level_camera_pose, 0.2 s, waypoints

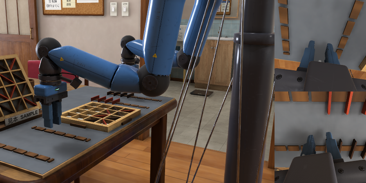R -41 337 1472, 0 100 0, -96 0 30, 27. L -260 318 919, 0 100 0, 47 0 88, 26. Base. Camera 1120, 0 23 97, 100 -1 0
R490584618500600500404500530027 L435579480500600500547500588026 B500500500

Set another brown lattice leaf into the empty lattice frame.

R492586629500600500409500541027 L435580480
